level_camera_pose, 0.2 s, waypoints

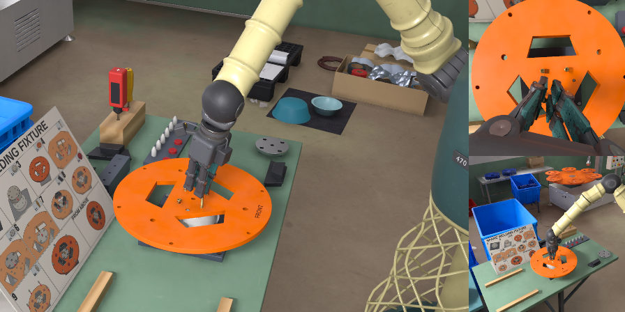R -18 766 1151, -18 98 11, 53 0 85, 10. Base. Camera 911, 4 51 86, 100 -9 0
R495692538482598511553500585010 B500500500

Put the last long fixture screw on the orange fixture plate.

R495693538482598511553501585000
